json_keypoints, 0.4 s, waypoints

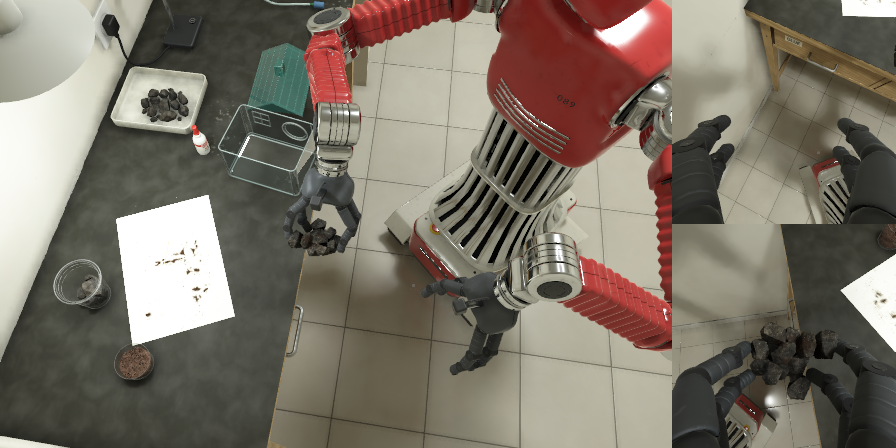R 674 -26 883, 39 31 -87, 61 -79 -1, 88, tips 19 -43 147, 18 61 147, -18 34 146, -18 -42 147. L 610 260 928, 43 -16 -89, -34 -94 0, 120, tips 18 68 147, 18 -68 147, -18 -68 147, -18 68 147. Camera 887 331 1808, -24 -35 -90, -81 59 -1
{"right": {"points": [626.9, -64.0, 987.1, 640.4, 16.2, 883.6, 706.6, -69.0, 882.6], "thumb": [18.6, -42.8, 146.9], "index": [18.4, 61.1, 147.4], "middle": [-18.4, 33.7, 146.4], "ring": [-18.4, -42.5, 146.6]}, "left": {"points": [558.9, 278.7, 1034.8, 586.2, 194.4, 927.9, 633.8, 325.7, 927.8], "thumb": [18.3, 67.8, 146.9], "index": [18.4, -67.8, 146.8], "middle": [-18.4, -67.8, 146.7], "ring": [-18.4, 67.9, 146.6]}}

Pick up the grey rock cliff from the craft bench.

{"right": {"points": [675.1, -134.1, 989.8, 694.5, -59.4, 886.8, 750.9, -133.4, 885.8], "thumb": [18.7, -31.4, 145.8], "index": [18.4, 38.1, 148.8], "middle": [-18.4, 11.7, 140.6], "ring": [-18.4, -16.7, 141.8]}, "left": {"points": [559.1, 278.8, 1035.2, 585.9, 194.7, 928.2, 633.6, 325.6, 927.9], "thumb": [18.3, 67.7, 147.0], "index": [18.4, -67.6, 146.8], "middle": [-18.4, -67.7, 146.8], "ring": [-18.4, 67.6, 146.6]}}
